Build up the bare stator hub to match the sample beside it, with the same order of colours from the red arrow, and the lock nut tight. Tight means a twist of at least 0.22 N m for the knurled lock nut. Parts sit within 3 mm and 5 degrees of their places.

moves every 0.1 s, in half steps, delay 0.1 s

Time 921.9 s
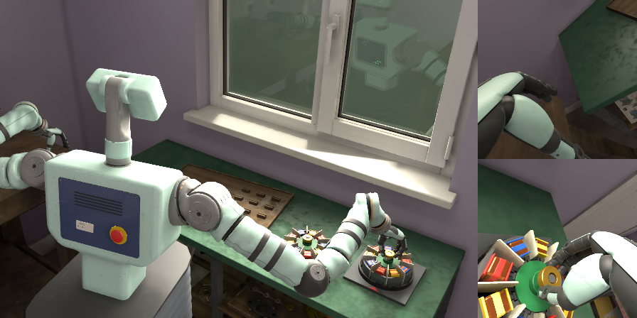C530 R616737527499600500599501484020t512522604i520556605m505556605e548709473 L346705623500600500465500406081t513510603i518411604m503410605e297679543

R500498498500610498500
R500498498498602500500t503527489i498486495m499487495
R500498500498564500500t501510498i499495499m500496499
R500500500t500499500i500501500m500501500
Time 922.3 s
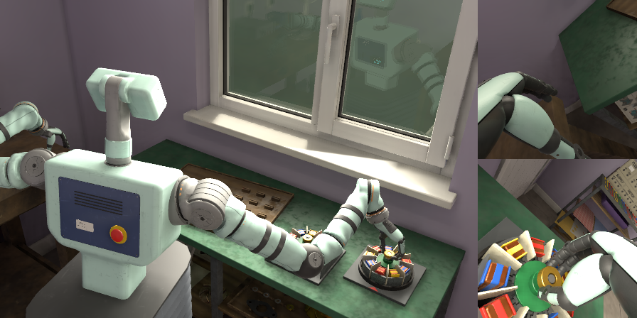C530 R616737527500600500567501425021t511522604i521556605m505556605e548715495 L346706623500600500465500406081t513510603i518411604m503410605e297679543

R500500498498490499500t501499500i500502500m501501500
R500500498498470500500t501499500i500502500m500502500
R500500498500464500500t501499500i500503500m500502500
R500498498500462500500t500494500i500506500m500505500
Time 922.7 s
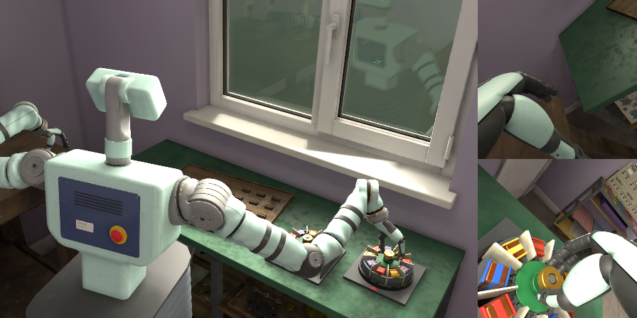C530 R616737527500600499578499437027t512519604i521558605m505559605e548714490 L346705622500600500465500406081t513510603i518411604m503410605e297679542

R500496498500462500500t500493500m500506500
R500496498502458501500t500495500i499503500m500504500
R498498499502434501500t501499500
R497496497500406500500
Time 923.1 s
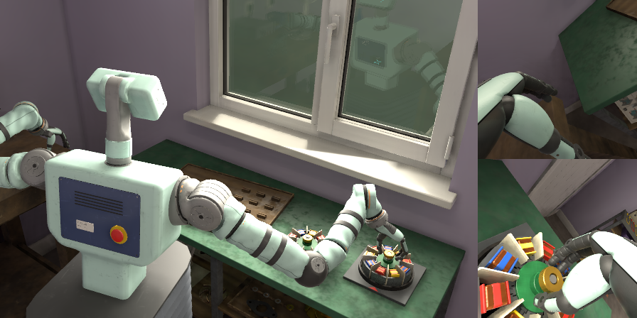C530 R616737527500600499596500470037t512514604i520563605m505564605e548710477 L346705623500600500465500406081t513510603i518411604m503410605e297679542

R499496496500394500500
R500496498502390501500t500501500
R500496498502390501500
R501496498502392501500
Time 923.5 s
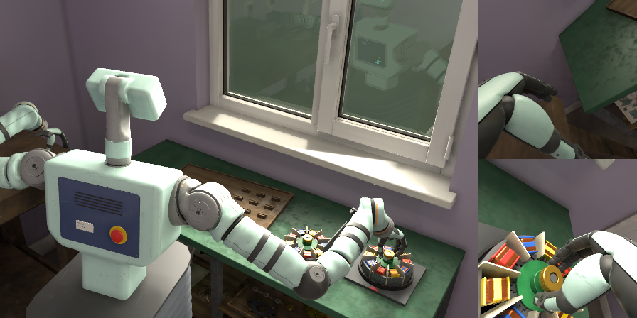C530 R616737527500600498587501550036t513515604i520563605m505564605e546705463 L346705622500600500465500406081t513510603i518411604m503410605e297679543

R501496498502392501500e510496514
R500496498504392501500t500503500i500498500m500497500
R500498498502390501500t500505500i500496500m500495500
R500494500502398500500t500505500
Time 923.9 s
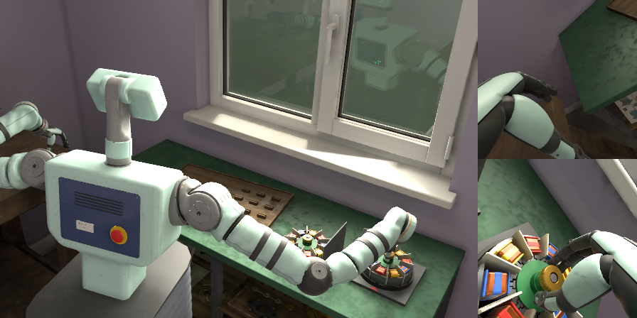C530 R616737527500600499522501597032t513517604i520561605m505561605e550702470 L346705623500600500465500406081t513510603i518411604m503410605e297679543

R500494500502436500500t500505500i500496500m500495500
Rt500504500i500497500m500495500
Rt500499500i500496500m500495500
R498496499500500500500t500501500i500501500m501500500
